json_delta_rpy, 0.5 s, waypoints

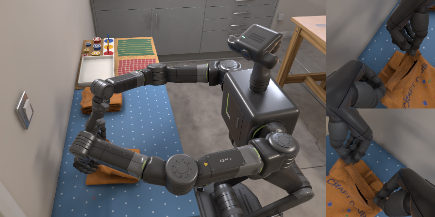R 619 -67 912, -37 19 -91, 91 26 -31, 0, tips 12 47 122, 21 46 124, 4 58 127, -13 47 122, -27 49 110. L 637 52 912, -41 -5 -91, -76 56 31, 0, tips 17 -51 120, 17 -60 126, 4 -50 123, -12 -49 122, -28 -51 110. Base. Camera 498 665 1714, -13 -74 -66, -99 16 2

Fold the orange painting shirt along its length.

{"right": {"position": {"x": -13.2, "y": 3.7, "z": 23.7}, "rotation": {"roll": 0.0, "pitch": 0.1, "yaw": 0.1}, "thumb": {"thumb_x": 7.4, "thumb_y": 27.9, "thumb_z": -15.4}, "index": {"index_x": -1.9, "index_y": -14.8, "index_z": -7.8}, "middle": {"middle_x": 1.0, "middle_y": -13.1, "middle_z": -6.3}, "ring": {"ring_x": 0.0, "ring_y": 0.5, "ring_z": -0.1}, "little": {"little_x": 0.1, "little_y": 0.0, "little_z": 0.0}}, "left": {"position": {"x": -12.9, "y": 3.8, "z": 23.5}, "rotation": {"roll": 0.0, "pitch": 0.1, "yaw": 0.0}, "thumb": {"thumb_x": 2.0, "thumb_y": -19.2, "thumb_z": -11.2}, "index": {"index_x": 2.5, "index_y": 22.8, "index_z": -9.2}, "middle": {"middle_x": 0.4, "middle_y": 4.8, "middle_z": -2.4}, "ring": {"ring_x": 0.0, "ring_y": 0.1, "ring_z": 0.0}, "little": {"little_x": 0.1, "little_y": 0.0, "little_z": 0.0}}, "base": {"forward": -0.2, "left": 0.0, "turn_left": 0.0}}
